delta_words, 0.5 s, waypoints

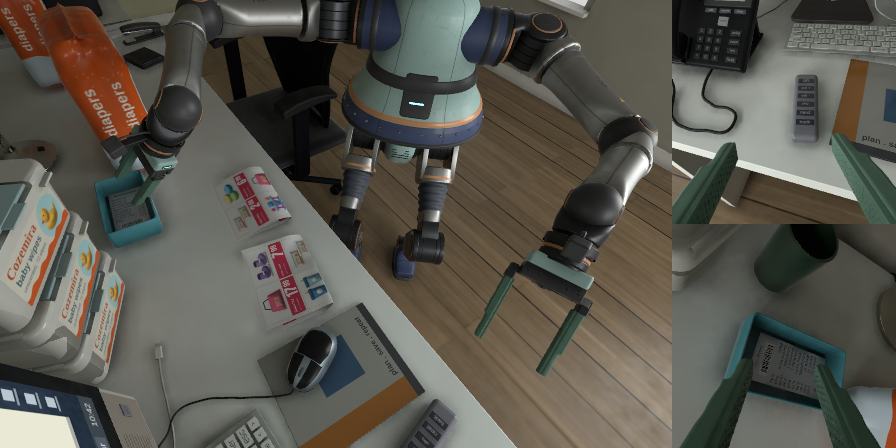R -372 508 497, -63 78 1, -56 -46 69, 52. L 273 503 194, -45 61 -65, -82 1 57, 80. Camera 645, 3 77 63, 100 -4 0

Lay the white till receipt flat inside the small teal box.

R right 44 up 42 away 18 tipaway 0 open 28 L right 0
